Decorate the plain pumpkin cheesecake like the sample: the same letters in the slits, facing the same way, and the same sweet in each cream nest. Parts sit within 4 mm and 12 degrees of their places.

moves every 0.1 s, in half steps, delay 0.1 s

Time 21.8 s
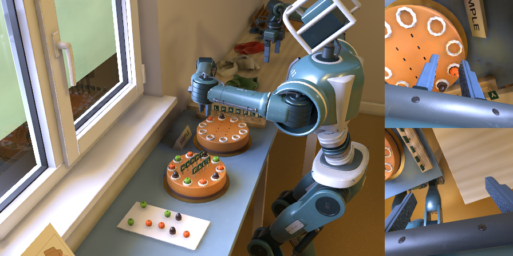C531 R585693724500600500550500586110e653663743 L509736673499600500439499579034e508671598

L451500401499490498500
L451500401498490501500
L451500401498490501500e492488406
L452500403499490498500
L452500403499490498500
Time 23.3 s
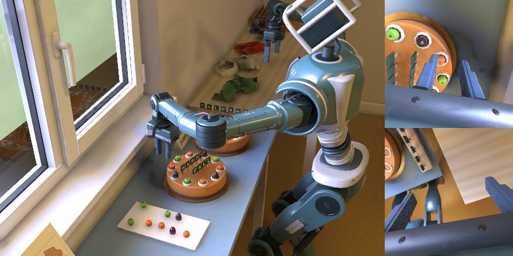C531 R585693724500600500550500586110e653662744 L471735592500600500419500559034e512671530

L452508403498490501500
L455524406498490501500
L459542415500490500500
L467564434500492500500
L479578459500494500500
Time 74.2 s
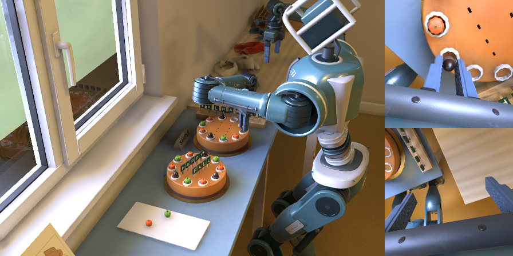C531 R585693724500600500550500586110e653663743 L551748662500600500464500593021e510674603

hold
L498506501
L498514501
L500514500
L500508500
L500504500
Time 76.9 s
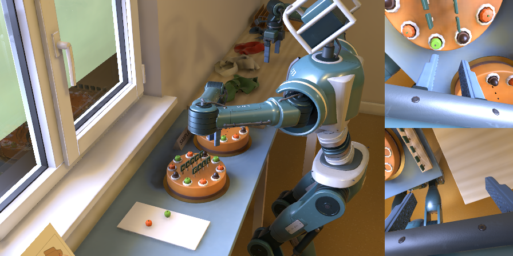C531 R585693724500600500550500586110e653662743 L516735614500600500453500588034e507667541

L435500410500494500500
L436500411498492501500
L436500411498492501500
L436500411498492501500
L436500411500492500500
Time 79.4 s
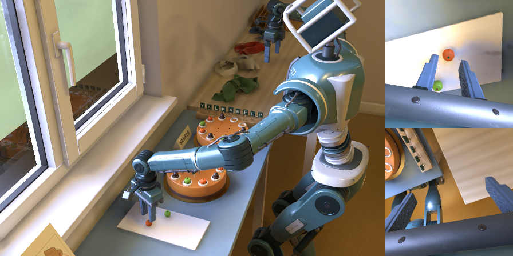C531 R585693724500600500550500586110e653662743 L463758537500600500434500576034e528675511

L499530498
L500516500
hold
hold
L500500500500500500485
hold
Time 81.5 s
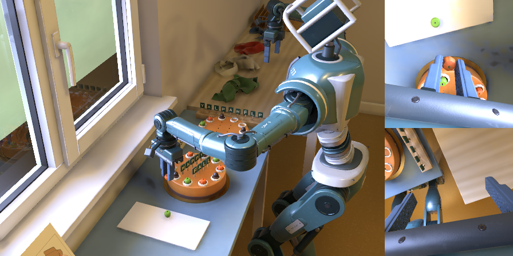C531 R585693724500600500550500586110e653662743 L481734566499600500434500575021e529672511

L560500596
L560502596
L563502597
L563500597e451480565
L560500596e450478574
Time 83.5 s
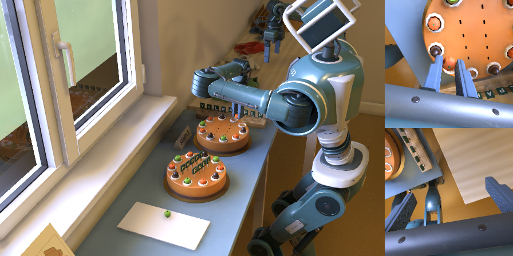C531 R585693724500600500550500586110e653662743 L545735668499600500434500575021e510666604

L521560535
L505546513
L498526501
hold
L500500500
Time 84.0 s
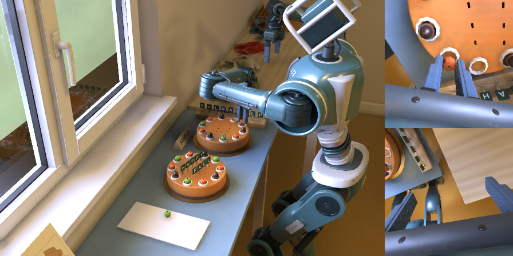C531 R585693724500600500550500586110e653662743 L551747676500600500435500576021e515674613

hold
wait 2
L499508498
L499514498
L500514500
L500510500
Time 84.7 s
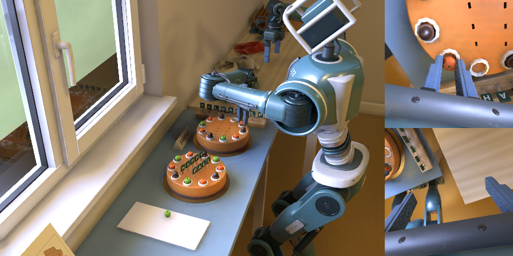C531 R585693724500600500550500586110e653662743 L551749676501600500435500576021e515675613

hold
L498502501501500502510
hold
L500500500500500500500
hold
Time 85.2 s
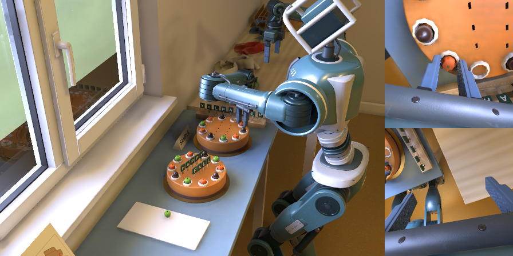C531 R585693724500600500550500586110e653662743 L550750676500600500435500576031e516676613

hold
hold
L499480498
L496460491500500500503
L484442470
L468436446
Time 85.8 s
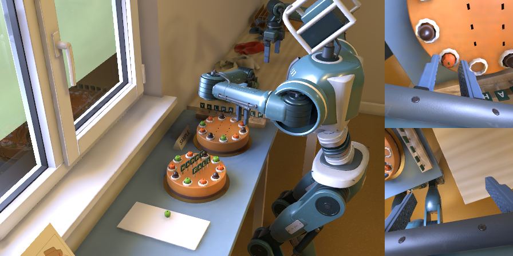C531 R585693724500600500550500586110e653662743 L550745675500600500435500576034e513671610

L455452426
L449472411e463470407
L443488402
L442496400
L442500400
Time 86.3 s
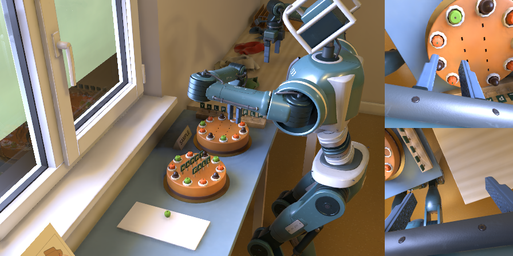C531 R585693724500600500550500586110e653662743 L539735655500600501435499576034e505665590

L443502402
L443500402
L443500402
L443500402
L442500400e529500385
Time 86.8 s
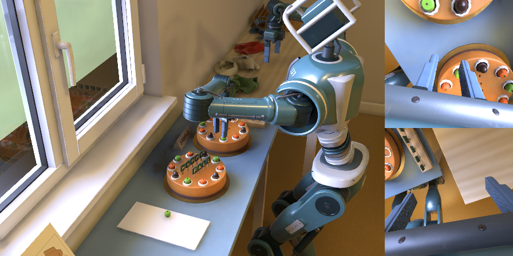C531 R585693724500600500550500586110e653662743 L523735628500600501435500576034e503666557

L443500402
L444500404
L443502402
L443500402
L442500400
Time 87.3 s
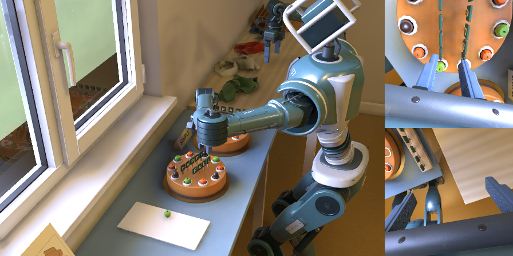C531 R585693724500600500550500586110e654662743 L507735599501600501435500576034e517669523

L442500400
L443500402
L443500402
L444500404499500503500
L443504402
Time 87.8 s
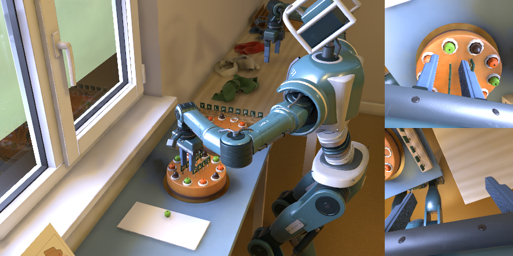C531 R585693724500600500550500586110e654662743 L492735572501600501435500576034e532673508

L445520406
L448540413
L460566434
L474580457
L487572477
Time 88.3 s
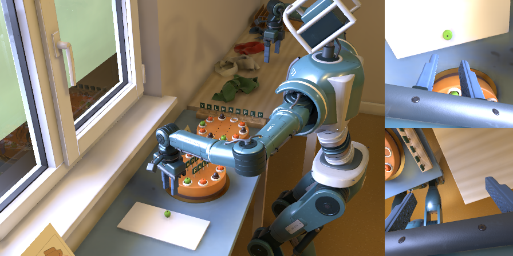C531 R585693724500600500550500586110e653662743 L480744551500600500435500576034e536675505

L494552491
L500526500
hold
L500500500
hold
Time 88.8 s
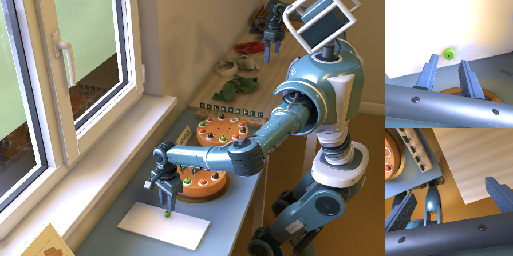C531 R585693724500600500550500586110e653662743 L478755548500600500435500576034e534675506

L500504500
L497518499
L496532495
L497536497
L499530498
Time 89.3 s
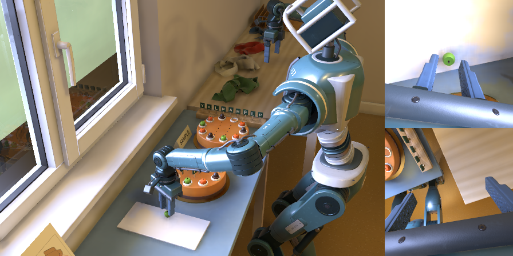C531 R585693724500600500550500586110e653662743 L477761548500600500435500576034e533676507

L500516500
hold
hold
L500500500500500500485
hold
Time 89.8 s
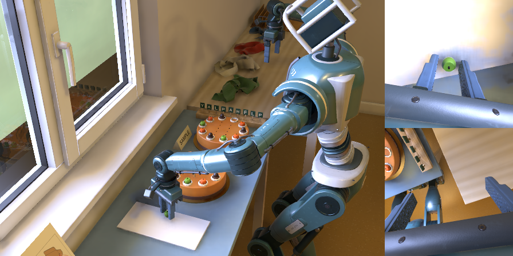C531 R585693724500600500550500586110e653662743 L477763548500600500435500576029e532676508

hold
hold
L500496500
L500482500500500500497
L501462502
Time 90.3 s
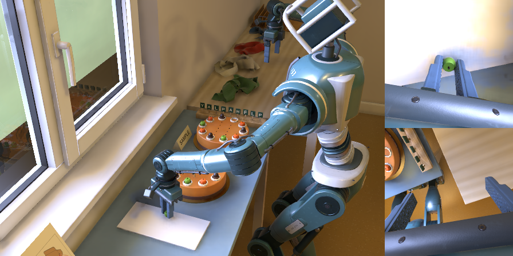C531 R585693724500600500550500586110e653662743 L477762548500600500435500576021e532676508

L502436506
L505414513
L517410532
L525416552
L533436571
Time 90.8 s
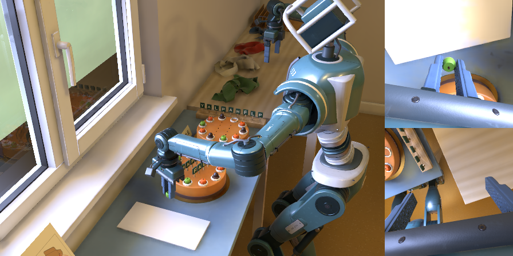C531 R585693724500600500550500586110e653662743 L480743553499600500435499576021e536675505

L541456585
L544478592
L546490598
Re500500500 L547498600e451488544
L549500599
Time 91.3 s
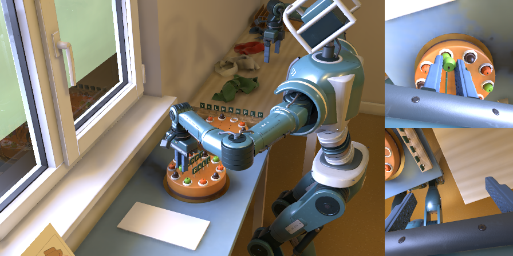C531 R585693724500600500550500586110e653662743 L492734579499600500435500576021e526673513

L546500598
L546500598
L546500598
L549500599e448486586
L549500599
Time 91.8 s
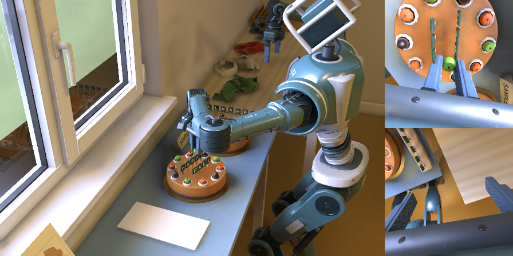C531 R585693724500600500550500586110e653662743 L503734603499600500435500576021e514671527

L545500596
L546500598501500497500
L546500598
L546500598
L546500598
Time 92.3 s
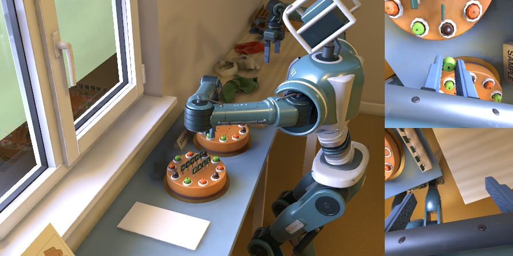C531 R585693724500600500550500586110e653662743 L516734629500600500435501576021e503670554

L545500596e497494611
L548500597
L546500598
L546500598
L545500596
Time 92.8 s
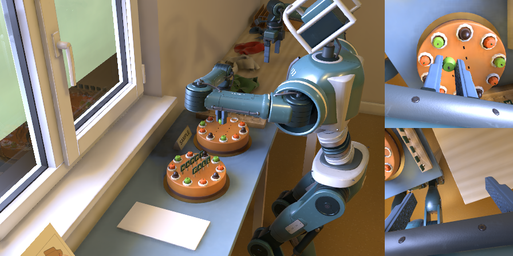C531 R585693724500600500550500586110e653662743 L528734656500600500435500576021e503669583

L547500595
L547504595
L544512592
L536536578
L526558559
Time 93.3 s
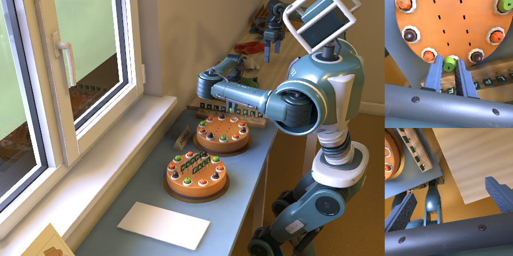C531 R585693724500600500550500586110e653662743 L541738683500600499435501576021e516673614

L513558532
L503546514
L499524503
hold
L499500498
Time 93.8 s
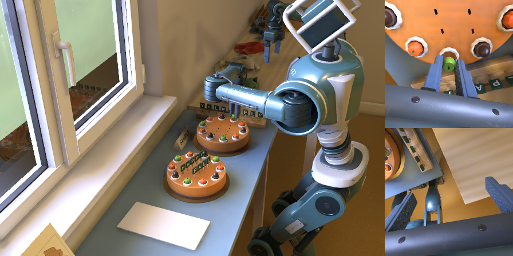C531 R585693724500600500550500586110e653662743 L543747688500600500435500576021e519679618

hold
hold
L500508500
L500514500
L500512500
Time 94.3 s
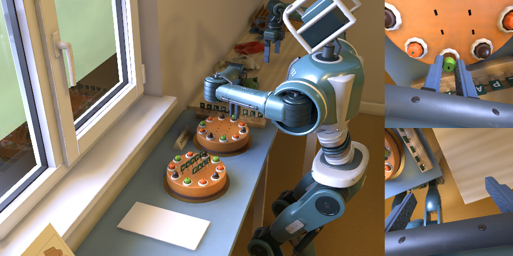C531 R585693724500600500550500586110e653662743 L543749687500600500435500576021e519679618

L500508500
hold
L500502500500500500511
hold
hold
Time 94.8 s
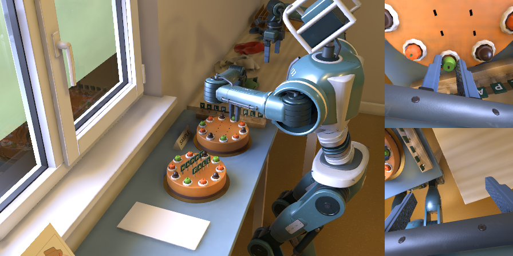C531 R585693724500600500550500586110e653662743 L543750687500600500435500576029e519680618

hold
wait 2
L497482499500500500486
L496464495
L488452487500508500500
L482450481500520500500
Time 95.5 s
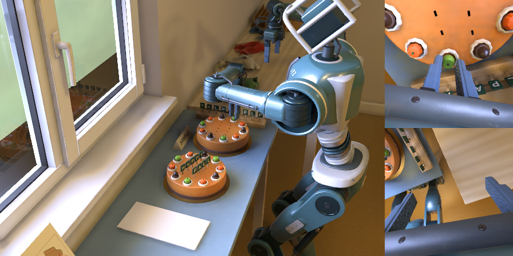C531 R585693724500600500550500586110e653662743 L542745687500600500435500576018e518677616

L473456476500528500500
L470466473500534500500
L468474470498538501500
L466480469498538501500
L465484467500538500500
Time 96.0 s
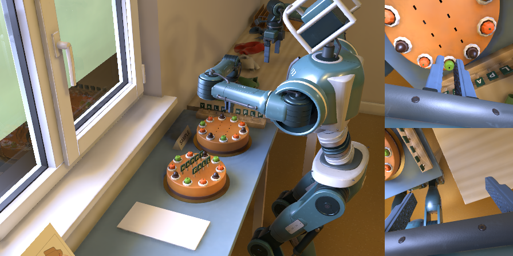C531 R585693724500600500550500586110e653662743 L535736680500600500457500590018e513672610

L462488466500538500500
L462490466500536500500
L465492467500534500500
L466494470500524500500
L472496474498512501500
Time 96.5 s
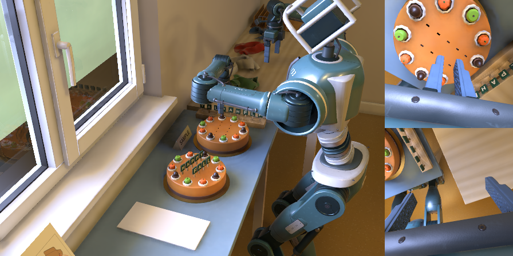C531 R585693724500600500550500586110e653662743 L525732670500600500493500600018e507670597

L483498485498506501500
hold
L499500498
hold
L500500500 B500500499
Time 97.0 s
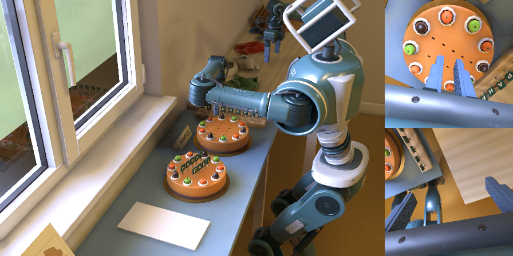C531 R585693724500600500550500586110e653662743 L522732668500600500497500600018e506670595

B500499491
B501497476
B502495459
B504493446
B504492437
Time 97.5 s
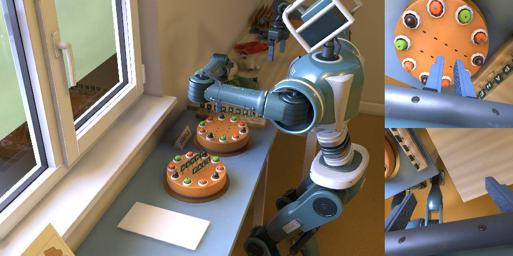C531 R592693727500600500556500583110e662662742 L526732675500600500503500600018e506670604

B504491433
B504491433
B504492438
B503494449
B502496464
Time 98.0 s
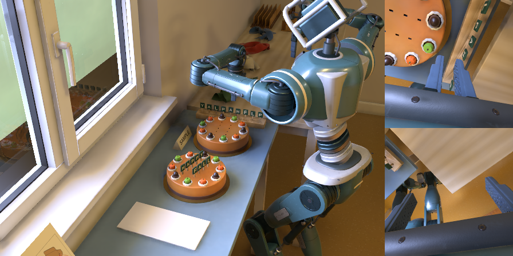C531 R621693736499600500574500567110e693662733 L545732701500600500527501596018e508670637

B501498480
hold
hold
hold
hold
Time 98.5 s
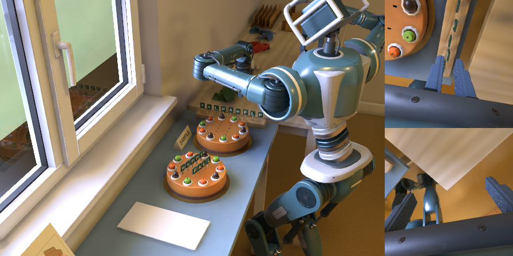C531 R630693736500600500579500562110e701662728 L551732707500600500534500594018e510670646

hold
L501506501
L503516503
L503536503
L501554501
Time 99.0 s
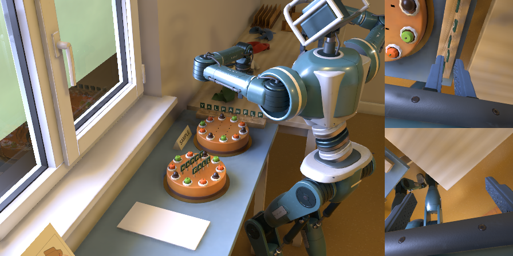C531 R630693736500600500579500562110e701662728 L551734707500600500534500594018e510671646

L501552501
L500536500
L500518500
L500506500
hold
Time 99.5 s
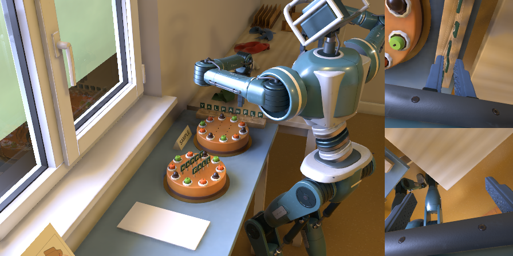C531 R630693736500600500579500562110e701662728 L551744708500600500534500594018e511677647

hold
L494510503
L487520504501500499500
L487532504
L489538505
L494532503
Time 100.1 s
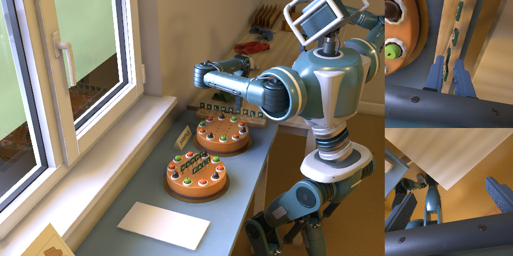C531 R630693736500600500579500562110e701662728 L549749708500600500534500594018e510679646

L499520501
L500510500
L500504500500500500483
hold
hold
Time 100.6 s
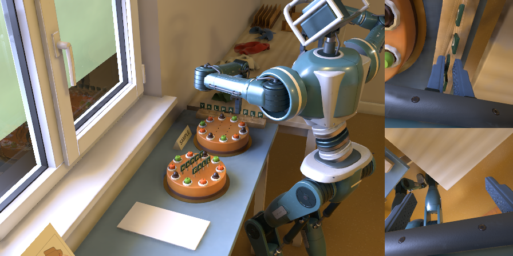C531 R630693736500600500579500562110e701662728 L549753709500600500534500594010e511682646

hold
L500498500
L500484500
L500466500500498500500
L499444499500492500500
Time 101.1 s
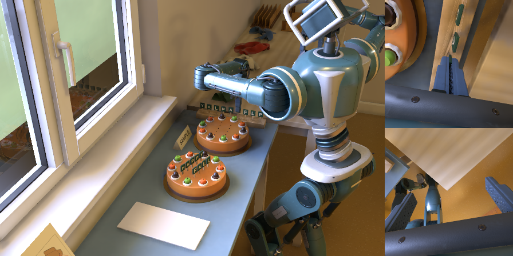C531 R630693736500600500579500562110e701662728 L549751709500600500534500594003e511681646

L499428496500484500500
L492416486500468500500
L485412476499450499500
L475418457499442499500
L467436443497442500500
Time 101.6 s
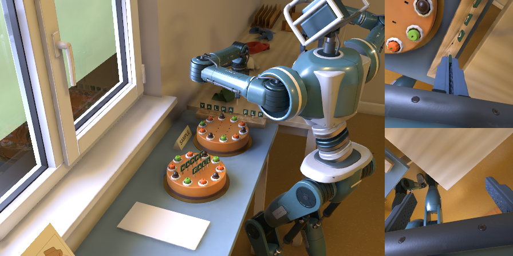C531 R630693736500600500579500562110e701662728 L546730705501600501505499600003e507671642

L459456428500440500500
L454476420500440500500
L451490417499440499500e459486411
L450498415499442499500
L451502414497442500500
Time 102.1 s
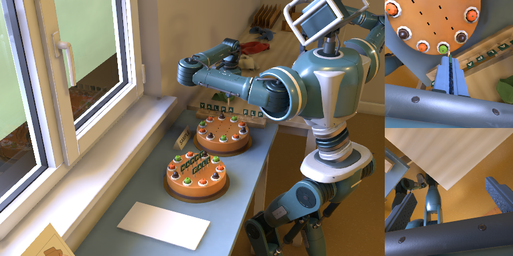C531 R630693736500600500579500562110e701662728 L535722684500600501451499587003e496665623

L452502416497440500500
L451514417499440499500
L455530424500442500500
L466554441499446501500
L477570461499454501500
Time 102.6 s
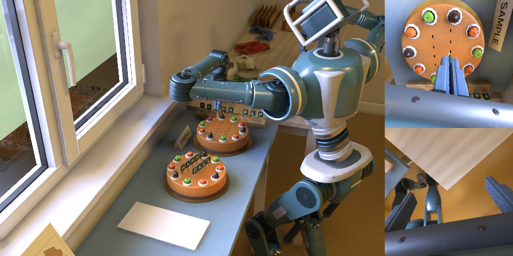C531 R630693736500600500579500562110e701662728 L522726662500600501413500549003e490667597

L488564481499472499500
L494548494
L499524499
hold
L501500501
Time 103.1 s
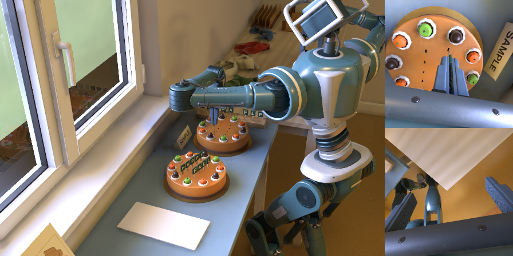C531 R630693736500600500579500562110e701662728 L520739659501600500406501533003e490673591

hold
hold
L501502499
L501506499
L500510500
L500510500e500496500
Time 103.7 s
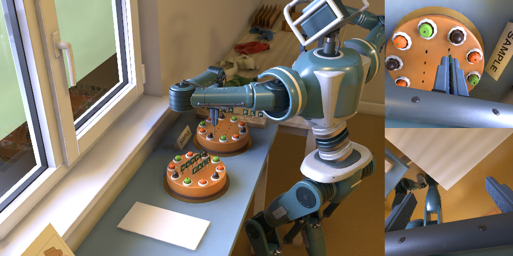C531 R630693736500600500579500562110e701662728 L520740659501600500406501533003e490673591

L500510500
L500510500
L500512500
L500512500
L500512500
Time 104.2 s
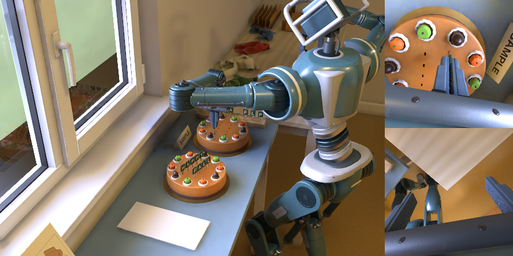C531 R630693736500600500579500562110e701662728 L520742659501600500406501533003e490674592

L500512500
L500512500
L500512500
L500510500
L500506500
